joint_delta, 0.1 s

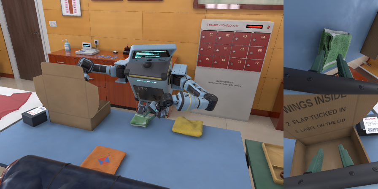R joints 127 92 -68 128 74 -69 40, 510 -427 976, 76 0 -64, -1 -100 0, 40. L joints 106 51 -70 120 98 -64 61, 460 99 809, -1 -63 -78, -2 -78 63, 33. Torso joints 259. Base. Camera 1634 430 1536, -87 -28 -41, -31 95 1

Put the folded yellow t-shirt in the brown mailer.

L540476500481522427465502
